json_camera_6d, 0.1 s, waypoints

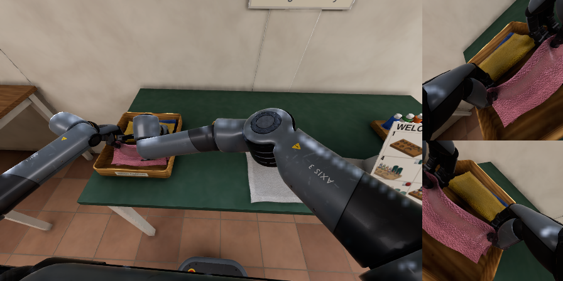R -215 22 706, 0 70 72, -8 -72 69, 3, tips 19 43 121, 25 62 125, 6 61 125, -13 55 121. L -394 20 709, 0 70 72, -14 71 -69, 0, tips 18 -44 121, 25 -61 125, 6 -59 124, -13 -54 121. Base. Head 4 50. Camera 629, 0 -64 -77
{"right": {"position": [-0.215, 0.022, 0.706], "rotation": [-0.997, 0.057, -0.050, -0.076, -0.716, 0.694], "gripper": 0.003, "thumb": [0.019, 0.043, 0.121], "index": [0.025, 0.062, 0.125], "middle": [0.006, 0.061, 0.125], "ring": [-0.013, 0.055, 0.121]}, "left": {"position": [-0.394, 0.020, 0.709], "rotation": [0.991, 0.100, -0.094, -0.137, 0.710, -0.690], "gripper": 0.000, "thumb": [0.018, -0.044, 0.121], "index": [0.025, -0.061, 0.125], "middle": [0.006, -0.059, 0.124], "ring": [-0.013, -0.054, 0.121]}, "base": [0.000, 0.000, 0.000], "head": [0.072, 0.873]}

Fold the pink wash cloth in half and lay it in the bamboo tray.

{"right": {"position": [-0.216, 0.021, 0.706], "rotation": [-0.997, 0.057, -0.050, -0.076, -0.716, 0.694], "gripper": 0.000, "thumb": [0.021, 0.067, 0.109], "index": [0.023, 0.042, 0.117], "middle": [0.006, 0.050, 0.120], "ring": [-0.013, 0.055, 0.121]}, "left": {"position": [-0.393, 0.020, 0.709], "rotation": [0.991, 0.101, -0.093, -0.137, 0.720, -0.680], "gripper": 0.000, "thumb": [0.021, -0.068, 0.109], "index": [0.023, -0.042, 0.117], "middle": [0.006, -0.050, 0.120], "ring": [-0.013, -0.053, 0.121]}, "base": [0.000, 0.000, 0.000], "head": [0.073, 0.873]}
